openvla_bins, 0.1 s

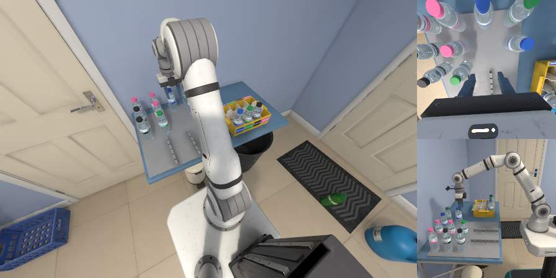R -189 -239 754, 0 60 80, 89 -36 27, 50. Base. Camera 692, 0 -60 -80

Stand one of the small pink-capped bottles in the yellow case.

109 127 129 128 128 128 117 128 128 128
